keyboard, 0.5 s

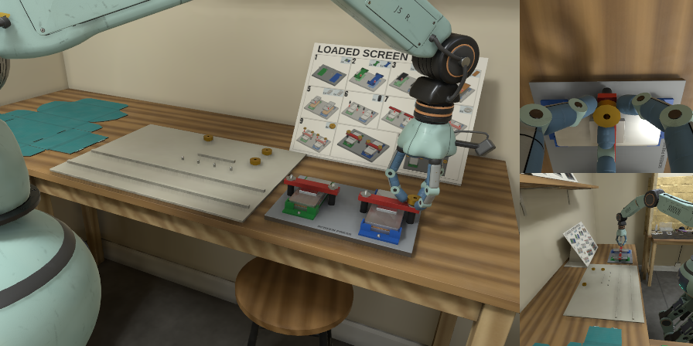R 293 358 675, 0 100 0, -83 1 -57, 23, tips 0 -19 147, 17 10 146, -18 10 146. Base. Camera 424, 1 42 91, 100 -3 0

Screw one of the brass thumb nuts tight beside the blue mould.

> r1 s1 e1 z8 thumb 0 -5 0 index 2 1 0 middle -3 3 0
